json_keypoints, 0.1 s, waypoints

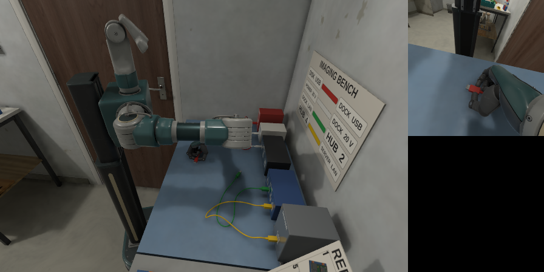R 290 -11 816, -19 -38 -91, -88 47 -1, 6, tips 18 31 106, 18 60 107, 6 43 74, -10 41 66, -21 39 60. Base. Camera 198 -752 1509, 14 80 -59, 98 -19 -1
{"arm": {"points": [312.8, 33.9, 924.6, 300.9, -17.5, 816.0, 278.2, -5.3, 815.8], "thumb": [18.0, 30.9, 106.1], "index": [18.3, 59.9, 107.3], "middle": [6.4, 43.4, 73.9], "ring": [-9.8, 40.7, 65.7], "little": [-21.4, 39.4, 59.8]}, "base": [0.0, 0.0, 0.000]}

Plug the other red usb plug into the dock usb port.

{"arm": {"points": [312.6, 34.8, 922.1, 298.2, -16.1, 813.9, 280.5, -6.8, 813.7], "thumb": [18.0, 37.9, 102.5], "index": [19.5, 53.2, 103.8], "middle": [6.4, 43.4, 71.0], "ring": [-9.8, 40.7, 63.2], "little": [-20.9, 39.3, 57.3]}, "base": [-0.3, 0.0, 0.000]}
